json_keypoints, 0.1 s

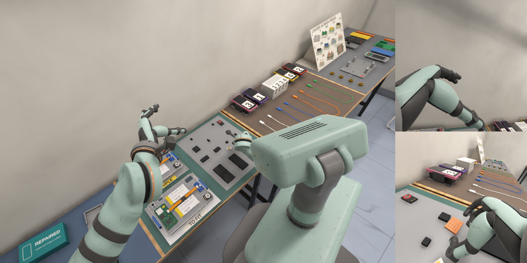R 434 -395 48, 55 -9 -83, -17 -99 0, 31, tips 13 9 91, 13 69 91, 6 37 62. L 392 46 563, 7 -93 -37, -97 2 -24, 81, tips 13 10 103, 18 -89 104, 3 -89 105. Base. Camera 58 286 942, 48 -49 -73, -76 -64 -7
{"right": {"points": [368.3, -383.6, 147.2, 438.5, -369.5, 47.6, 430.0, -419.8, 47.5], "thumb": [12.7, 9.2, 90.9], "index": [12.7, 69.2, 91.3], "middle": [5.6, 36.6, 62.0]}, "left": {"points": [383.7, 157.0, 608.1, 343.4, 47.1, 551.3, 441.0, 44.8, 575.5], "thumb": [12.7, 10.3, 103.3], "index": [17.8, -89.0, 104.3], "middle": [3.4, -89.5, 105.3]}, "base": [0.0, 0.0, 0.000]}

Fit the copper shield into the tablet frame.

{"right": {"points": [370.0, -398.4, 132.9, 440.9, -392.3, 32.9, 427.0, -441.8, 33.2], "thumb": [12.7, 9.3, 90.9], "index": [12.6, 69.0, 91.3], "middle": [5.5, 36.6, 61.9]}, "left": {"points": [383.6, 157.0, 608.0, 343.4, 47.1, 551.1, 441.0, 44.8, 575.3]}, "base": [-0.1, 0.0, 0.000]}
